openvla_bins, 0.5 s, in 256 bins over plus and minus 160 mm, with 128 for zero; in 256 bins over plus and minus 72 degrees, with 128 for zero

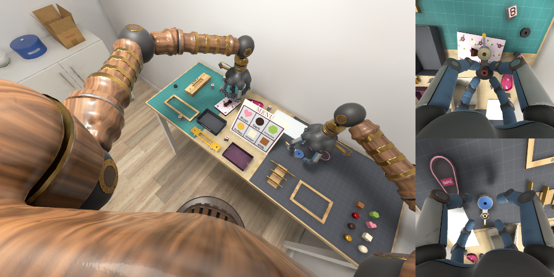R 476 54 787, 0 47 88, -99 -11 6, 81, tips 0 -50 179, 50 0 179, 0 50 179, -50 0 179. L 154 -249 913, 1 46 89, -14 -88 46, 40, tips 0 29 179, 29 0 179, 0 -30 179, -30 0 179. Camera 790, 0 -47 -88

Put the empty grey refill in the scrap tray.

127 128 128 128 128 128 105 128 128 128 128 128 128 128 128 128 128 128 128 59 187 97 128 130 132 32 128 128 128 128 128 128 128 128 128 128 128 128
